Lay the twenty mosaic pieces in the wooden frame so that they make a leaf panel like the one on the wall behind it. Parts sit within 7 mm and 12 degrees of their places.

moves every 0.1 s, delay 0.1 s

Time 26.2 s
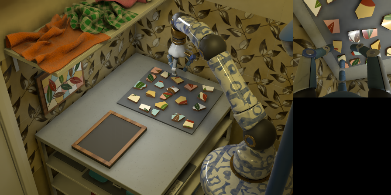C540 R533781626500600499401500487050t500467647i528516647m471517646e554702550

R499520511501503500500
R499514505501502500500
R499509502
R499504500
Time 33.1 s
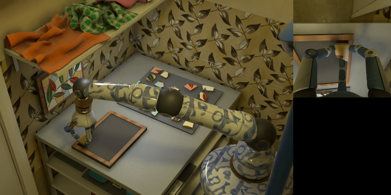C540 R436791529492600499457497590040t500472646i524514646m475514646e515720499

R498507500
R499508500
R499507500e500500496
R498506499e501500497
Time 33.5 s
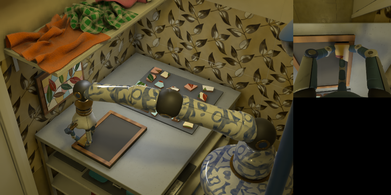C540 R436794529492600499457497590040t500472646i524514646m475514646e515721498

R498505500t500504498i495496498m504498499e500501498
R499503500t500501500i498499500m501499500
Rt500499500i501500500m499500500
R499501500t500499500i501501500m499501500
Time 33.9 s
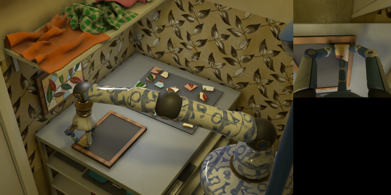C540 R436795529492600499457497590042t500471647i525514647m475514646e514721498

Rt500498500i502501500m498501500
R498501500
Rm499500500
Rt500499500i501501500
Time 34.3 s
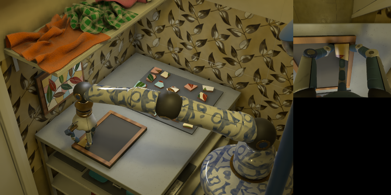C540 R436795529492600500457497590047t500468647i527516647m473516646e514721498

hold
Ri501501500m500501500
hold
hold
hold
Rm499500500
R498502500
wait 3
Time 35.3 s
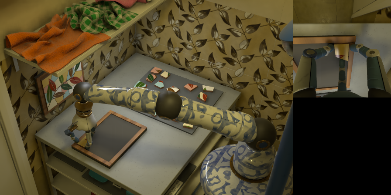C540 R436795529492600500457497590048t500468647i527516647m472516646e514722498

R499499500t500499500i502501500
R499497500
R498493500
R499490501t500503500i497498500m502499500
R502490504500501500500t500503499i496498499
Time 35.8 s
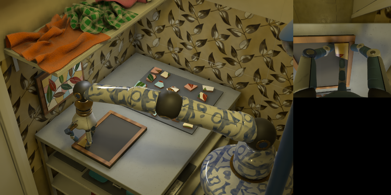C540 R436793529492600500457497590050t500467647i529517647m472516646e515721498

R507492510500503500500t500506498i492495497m507496498
R516492521499506499500t500501500i499499500m500500501
R524493532499509499500t500503500i497498499m503498499
R532494541499512499500t500499501i502501501m499501501
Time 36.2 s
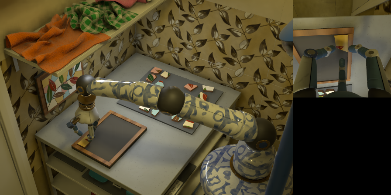C540 R441788536492600499463498593040t500472646i524514646m476514646e518714500

R536495547499513498500i501501501
R538496549499513498500
R537497549500514498500
R538498548500514498500e508492517
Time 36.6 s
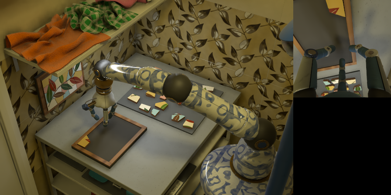C540 R458786556493600499482500598041t500471646i525515647m475514646e523706507

R538500548499514498500e507496519
R538500549499514498500
R538500549500514498500
R538501549500514498500
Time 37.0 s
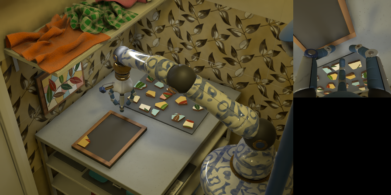C540 R475786577495600499503501600042t500471646i525515647m475514646e526705516

R538502549500514498500
R538503549500513498500
R538503548500513498500
R537505547500514498500e508514532
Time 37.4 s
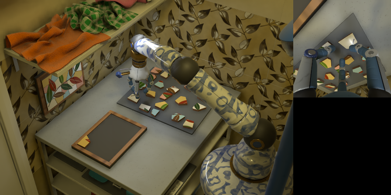C540 R493786598498600499524502597042t500471646i525515647m475514646e531707530

R535506546500513498500e509517532
R530507539501511499500
R524508531501509499500
R515508520501506499500
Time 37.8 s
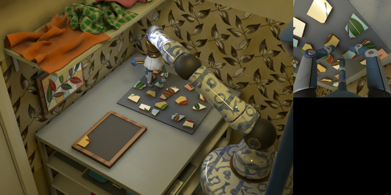C540 R508789616499600499541501591042t500471646i525515647m475514646e535714542

R507508510
R502505503500501500500
hold
hold
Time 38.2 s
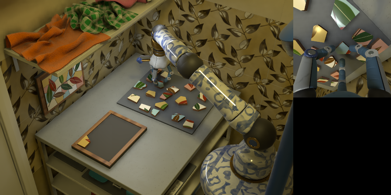C540 R512791621500600499545501589042t500471646i525515647m475514646e536716544

hold
R499506501
R499511502
R499512502
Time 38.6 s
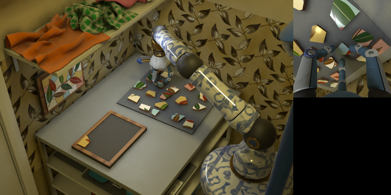C540 R512793621500600499545501589042t500471646i525515647m475514646e536717545

R499510501t500502500i498498500m502499500
R499507500t500504500i496497500m504497500
R499504499t500504500i496497500
Rt500504500i495498500m504497500
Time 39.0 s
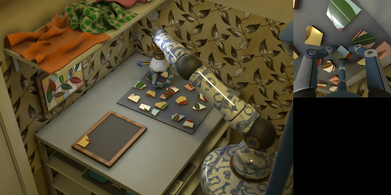C540 R512796621500600499545501589035t500474646i522512647m478513647e535718545

R499501500t500499500i495498500m499500500
Rt500501500i498499499m502499499
Rt500505498i495497497m507496497
Rt500504499m506497498
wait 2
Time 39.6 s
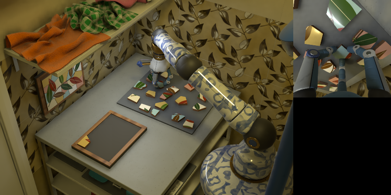C540 R512796621500600499545501589033t500475646i520511646m479512646e535718545

R499498500
R499496500
R499492500
R498490499
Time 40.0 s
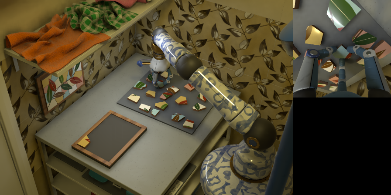C540 R512795621500600499545501589033t500475646i520511646m479512646e536717545

R496489496500497500500
R493490492500492500500
R488492486500483500500t500504499i496499499
R483492479500475501500
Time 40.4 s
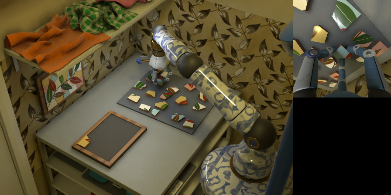C540 R510791619500600499537501593033t500475646i520511646m479512646e535714543

R478492473499469501500e496487483
R476493470499465501500t500504498i494498498m506496497e496488482
R474496470499464502500i494497498m507496497e498488483
R474496469500464502500t500505498i493497498
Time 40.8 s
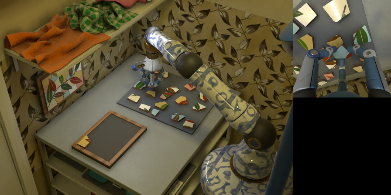C540 R501787608498600498490502599032t500476646i520512646m479512646e533708535

R475497469500463502500
R475497469500463502500
R475498470500464502500
R474498470500464502500
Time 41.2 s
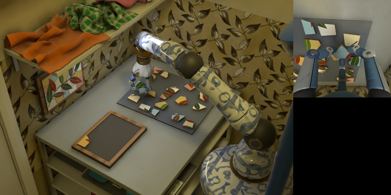C540 R490786594496600497438500579032t500476646i520512646m479512646e533703528

R475499469500464503500
R475499469501464503500
R475499470501464503500
R474500469501463503500e498497490
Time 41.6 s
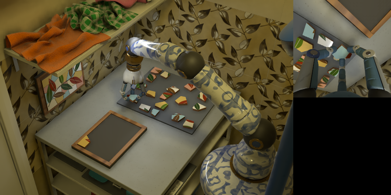C540 R479785581493600495406496535032t500476646i520512646m479512646e533700524

R474500469501463504500
R475500469502464504500
R475500470502464504500
R475501469502464504500
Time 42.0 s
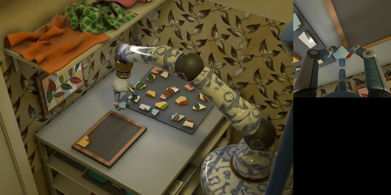C540 R468785568491599493403490480032t500476646i520512646m479512646e532700520

R475502469503464504500
R475502470503464504500
R474502469503464504500
R474503469503464505500
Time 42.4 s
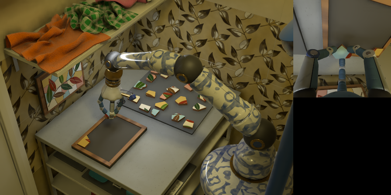C540 R457785555489599492428486432032t500476646i520512646m479512646e530701518

R475504470503465505500
R477506471503466504500e492508493
R479506475503471504500
R482506479503476504500
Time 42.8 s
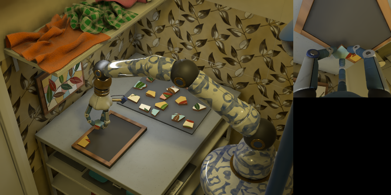C540 R447787542487599490473487405032t500476646i520512646m479512646e526705515

R488507487502484503500
R493507493501491501500
R496505497t500504499i495498498m507497498
R498502499t500503499i496498498m506498498
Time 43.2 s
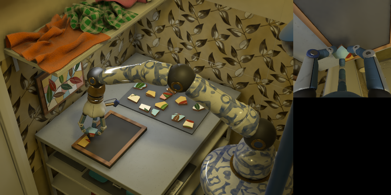C540 R443789537486599490494489401032t500476646i520512646m479512646e524707515

hold
hold
R500504499500499501500
R500507499499498501500
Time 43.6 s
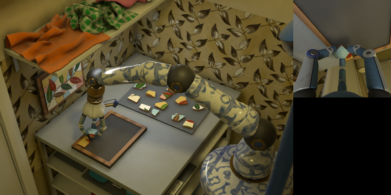C540 R443789537486598490494489401032t500476646i521512646m479513646e525706515

R500509499
R499511500
R499509500
R499506500
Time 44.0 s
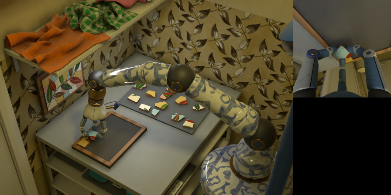C540 R443793537485598489496488401032t500476646i521512646m479513646e524707516

R498503499
R498502499t500502499i496499499m504497499
Rt500501500i499500500m501499500
Rt500499500i501500500m499500500
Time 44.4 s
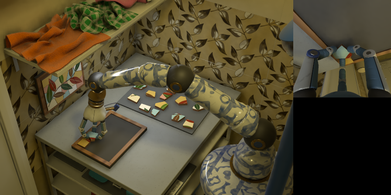C540 R443794536485598489496488401033t500476646i521512646m478513647e524708516

Rt500499500i501501500m499501500
Rt500498500i502501500m499501500
Rt500498500m498501500
Ri502501500m499501500
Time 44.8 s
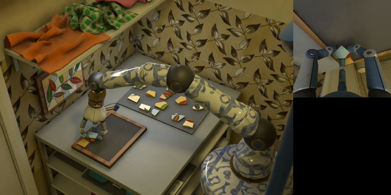C540 R443794536485598489496488401037t500474646i523513647m477514647e524708516

Rt500498500i502501500m499500500
hold
Rm499500500
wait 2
R498499500t500499500i501501500m499500500
R498497500
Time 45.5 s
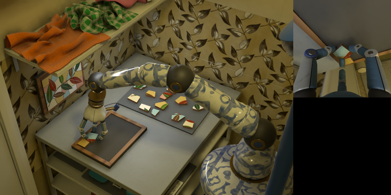C540 R443794536485598489496488401041t500472646i524514647m475514647e524708516

R499493500
R500490500t500498500i502501500m498501500
R504490500501501499500t500494500i505503500m495503500
R510491502
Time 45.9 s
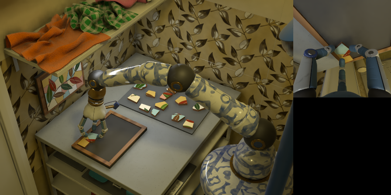C540 R444790537485598489496488401044t500470646i526515647m474515647e525706515

R523492505
R537493509501501498500
R548494510501501497500
R554495511502501496500
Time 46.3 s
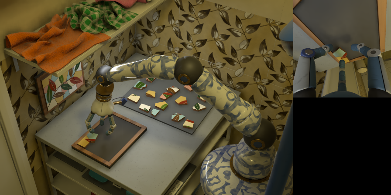C540 R456786539486599491494490401054t500465646i530517647m470517647e535693514

R557497512502501496500
R557499511501501496500
R558500512501501496500
R558500512502501496500
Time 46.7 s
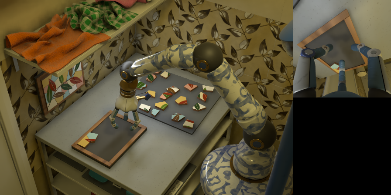C540 R481785544490599493492492401054t500465646i530518647m470517647e550681513

R557501512502501496500e530482493
R557502512502501496500
R557503512502501496500
R557504512502501496500
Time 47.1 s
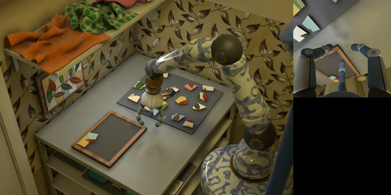C540 R507785549494600496490496401054t500465646i530518647m470517647e564674510

R556505512501501496500
R554507511501501496500
R546508510502501497500
R535508508502501497500
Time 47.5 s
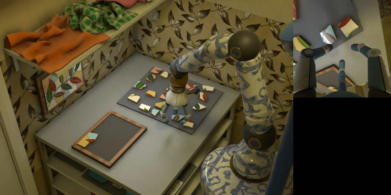C540 R531788553498600498489498401054t500465646i530518647m470517647e574671509

R522508505
R511508503
R504505501
hold
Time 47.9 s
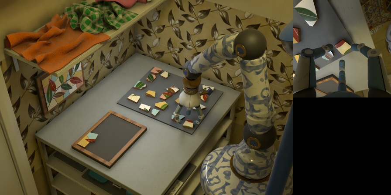C540 R540791555499600499488499401054t500465646i530518647m470517647e575671509

hold
hold
R498506498500501499500
R498512497
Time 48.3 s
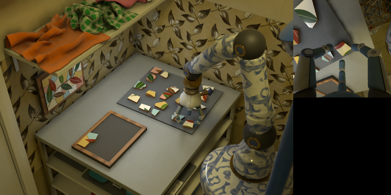C540 R541792555500600499487500401054t500465646i530518647m470517647e574671510

R498512498
R499510499t500502500i497498500m503498500
R499507500501500500500t500505500i495497500m505497500
R498504500
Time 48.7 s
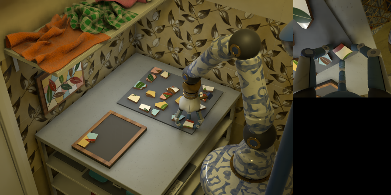C540 R540796554500600500487500401049t500467646i528516647m472516647e571672512

Rt500505500i495497500m505497500
Rt500501500i498499499m503499499
Rt500504498i493496497m507496497
Rt500505498i492496497m508495497
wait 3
R499499500
R499496500
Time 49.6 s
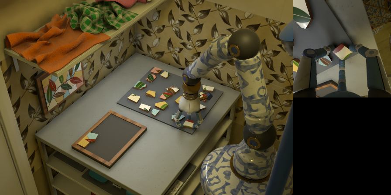C540 R540796554500600500487500401044t500469646i526514646m474515647e571672512

R499492499
R498489499
R495489499500504500500
R491490498500509500500
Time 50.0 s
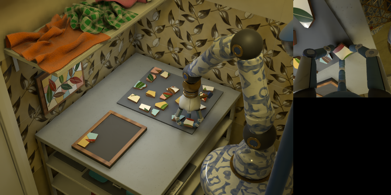C540 R540793554500600500486500401044t500469646i526514646m474515647e574671509

R482491495500517501500
R473491493500526501500
R467492491500533502500
R463493490501537502500
